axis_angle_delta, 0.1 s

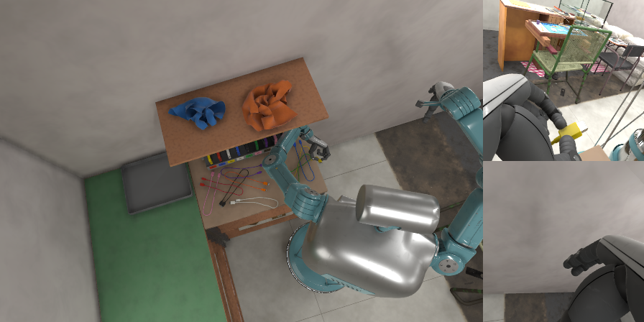R 472 -23 654, 0 0 -100, 100 0 0, 96, tips 15 -12 123, 21 106 124, 4 106 125. L 355 242 116, -76 -32 -57, -46 88 12, 4, tips 18 -34 106, 18 -60 108, 7 -45 64. Base. Camera -225 274 1653, 27 21 -94, 39 -92 -9

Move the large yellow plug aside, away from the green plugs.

left position: -2.0 -1.8 -3.0; rotation: 0.09 -0.02 -1.00 5.5; gripper: 0.0; thumb: 0.1 -0.4 -0.2; index: 0.1 0.4 -0.2; middle: 0.0 0.0 0.0
base: 0.0 0.0 0.0
